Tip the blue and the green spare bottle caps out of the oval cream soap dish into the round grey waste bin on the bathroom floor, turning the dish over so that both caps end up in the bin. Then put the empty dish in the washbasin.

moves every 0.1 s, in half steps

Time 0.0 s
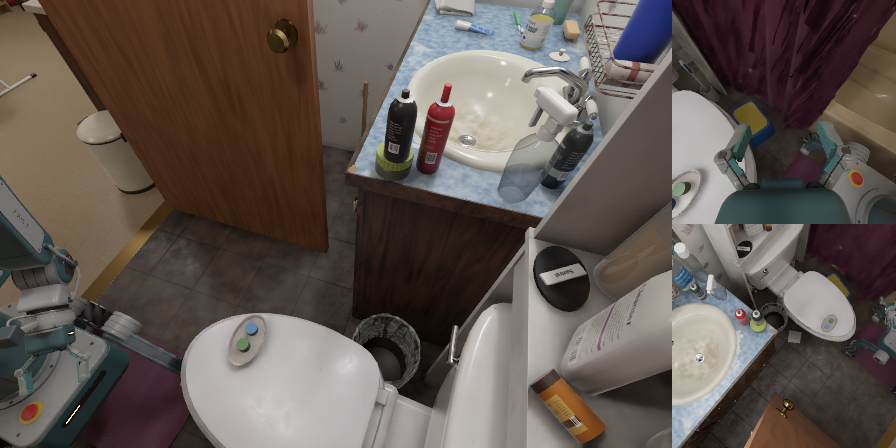C553 R382651278520550416405489471070

R498498499
B501502500
B503508500
B505516500
B508524501
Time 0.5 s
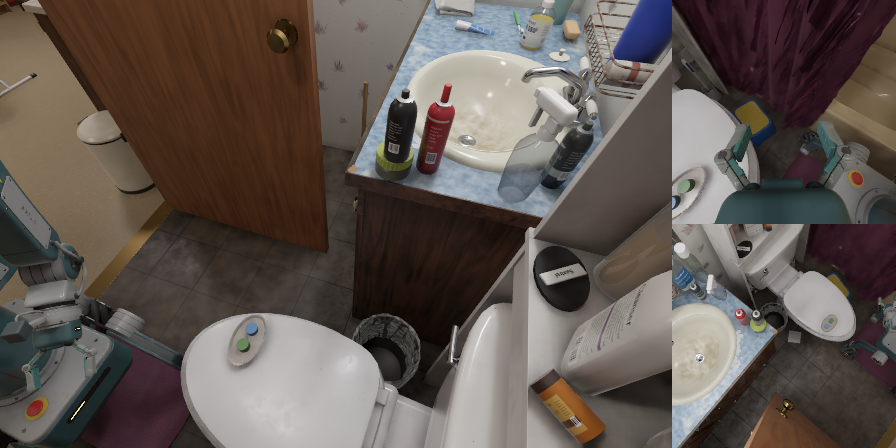C553 R385651281520550416405489471070

B511531501
B513538501
B515544501
B517549501
B519554501
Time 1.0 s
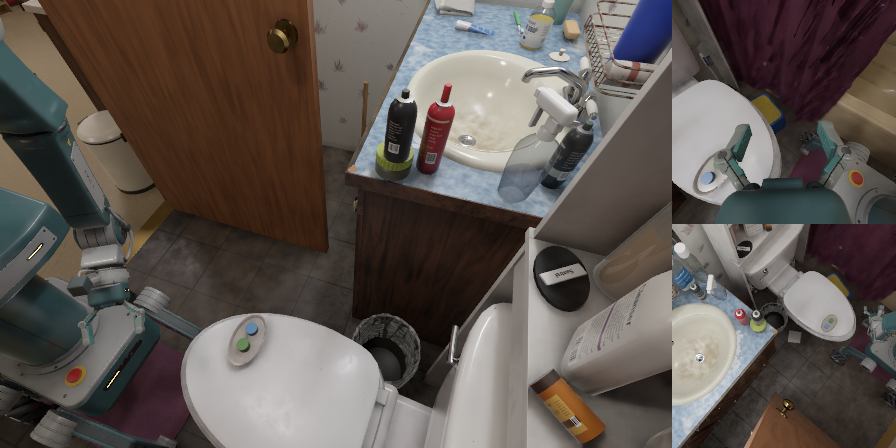C553 R401651301521550416405489470070

B520558501
B521562501
B522564501
B523566501
B523567502
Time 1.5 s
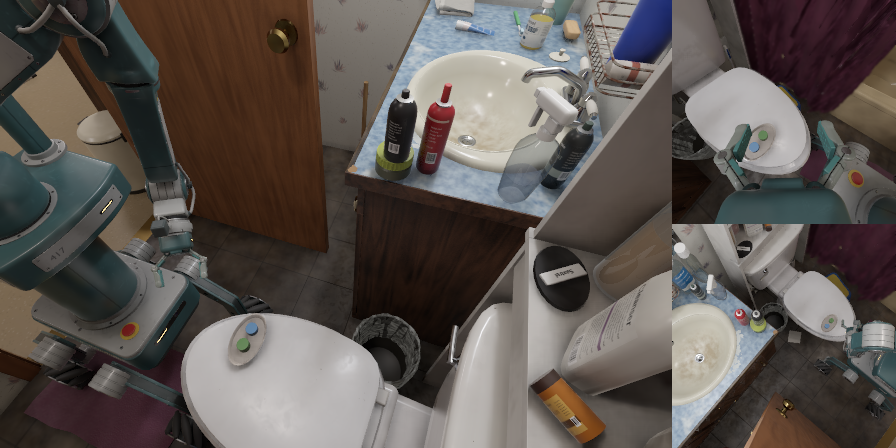C553 R424651330521550416405489470070

B523567502
B522566501
R498496499 B522564501
B521561501
B520557501
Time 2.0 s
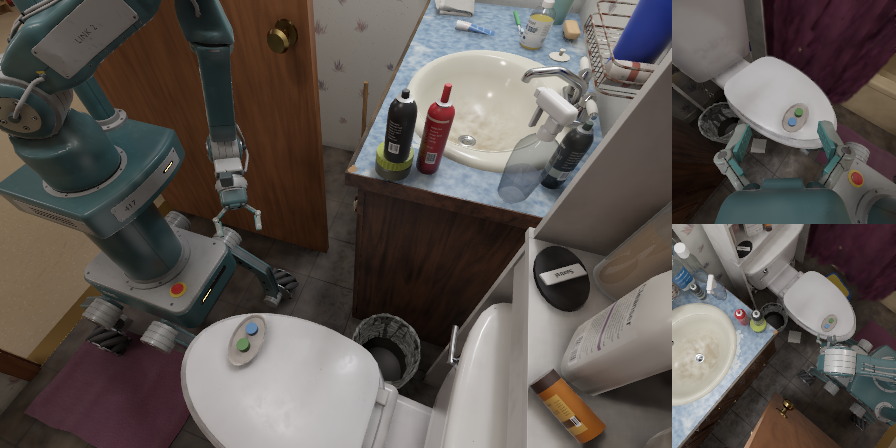C553 R447651360521549416405489470070

B518553501
B517548502
B515542501
B512535501
B509528501
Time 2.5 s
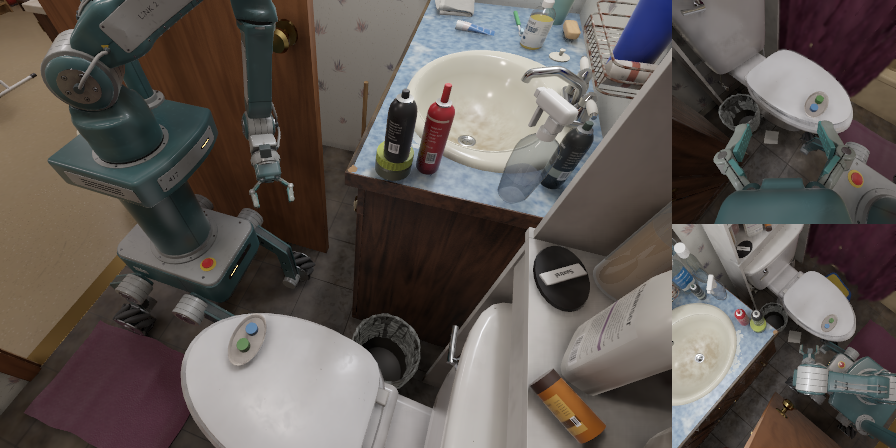C553 R462651380522549416405489469070

B507521500
B505514500
B502507500
hold
hold
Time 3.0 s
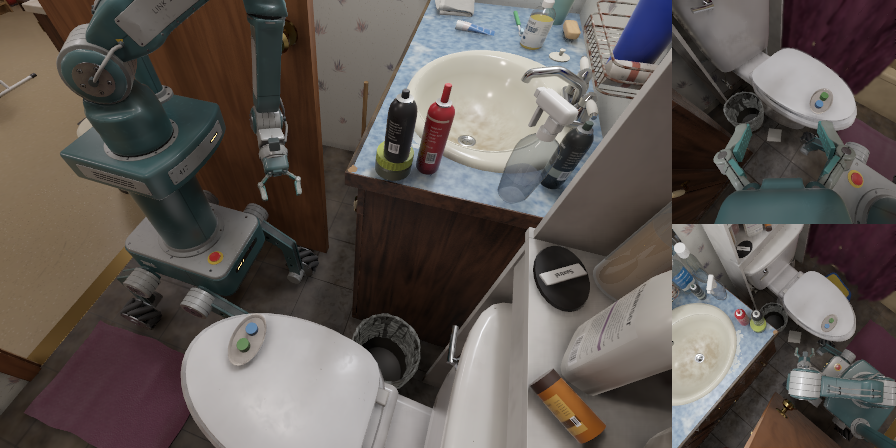C553 R465651384522550416405489469070

hold
hold
hold
R500500489512512507500 B500500500
R498504476525524512500
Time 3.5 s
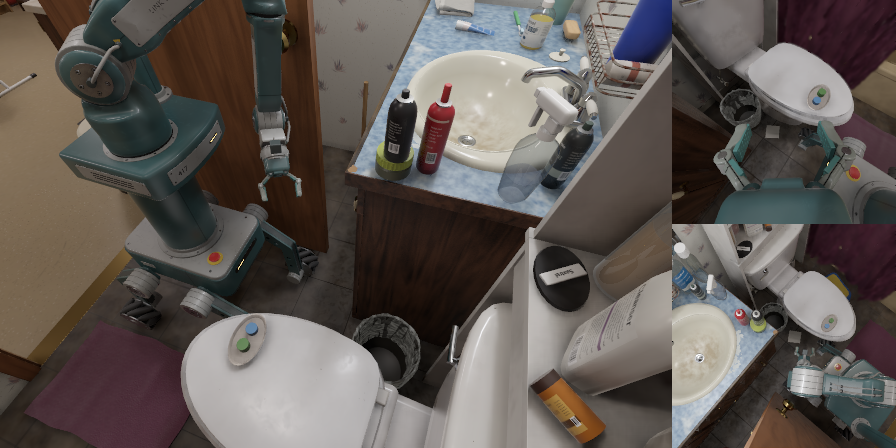C553 R465652382515555418404488474070

R499510463537532516500
R497518458544534519500
R493522450551536517500
R489526444554536514500
R484530440555532508500
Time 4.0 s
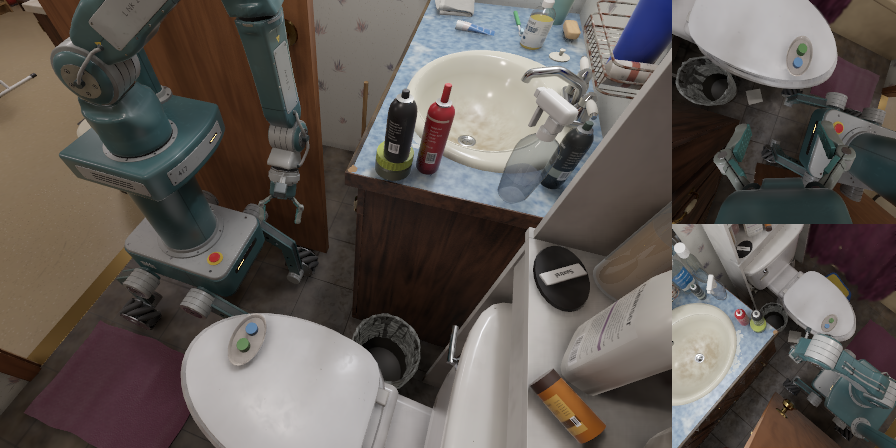C553 R464658369482585451402479499070

R478534438553528501490
R472538438548522492500
R466542438544520487477
R466538449532514484500
R471530463519508484500
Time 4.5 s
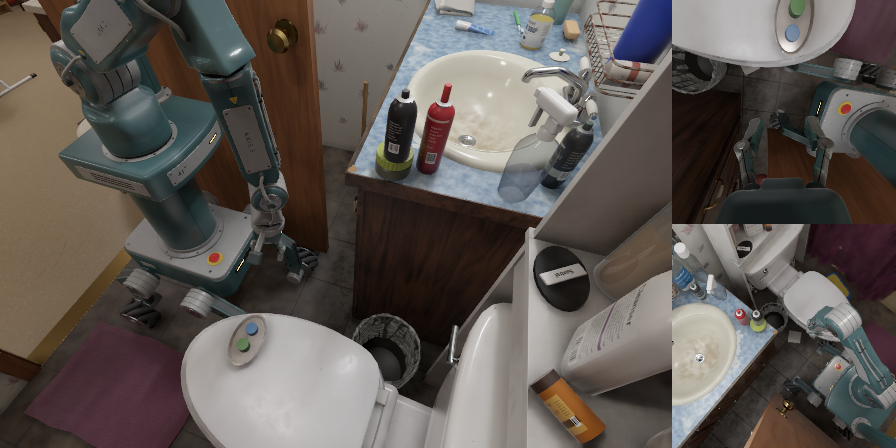C553 R456669354485598490401486509046

R475524471512506485500
R476522474510506485500
R474524473510506485487
R462540460509508476500
R444558445509510465484
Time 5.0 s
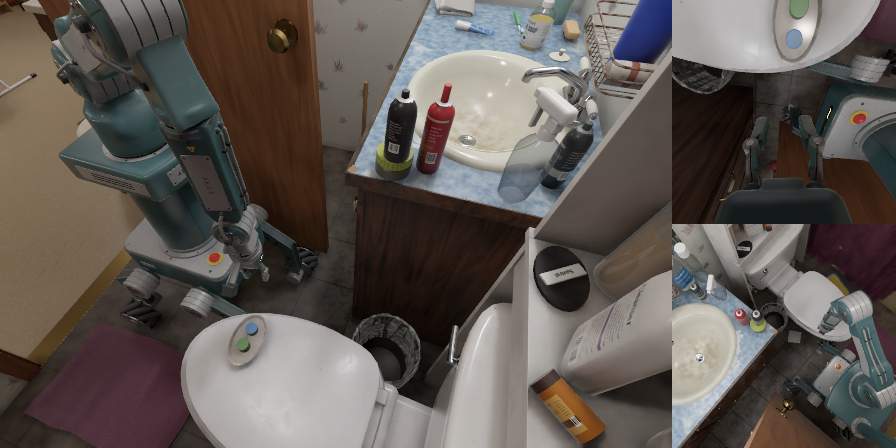C553 R449677346500600499401500515033

R436564444503512465500
R438562449492512469500
R441560454485512473500
R440560460478512479500
R444556466475514486500
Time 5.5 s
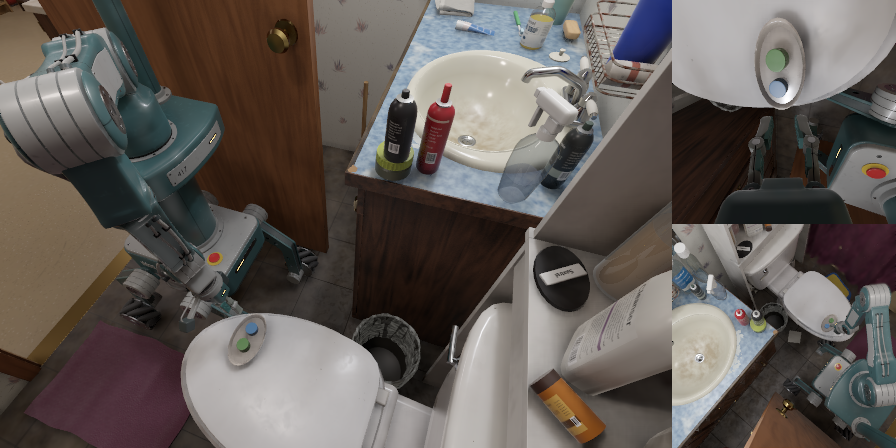C553 R431696331528595488408530524024

R450550475473514492500
R463534484478510496500
R483514494
hold
hold
hold
